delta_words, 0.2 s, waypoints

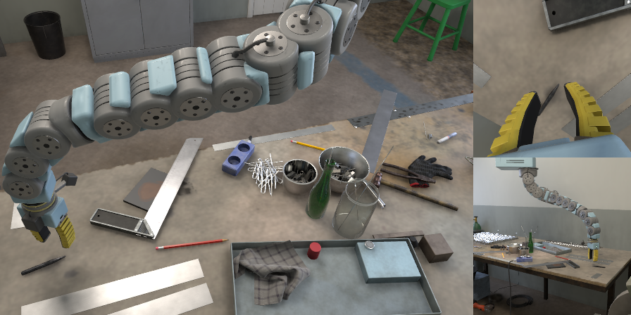R -371 820 541, 0 100 0, 97 0 -23, 43. Base. Camera 880, 4 70 72, 100 -6 0

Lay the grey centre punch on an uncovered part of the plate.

R right 4 down 10 near 11 cw 33 close 9 B500500500
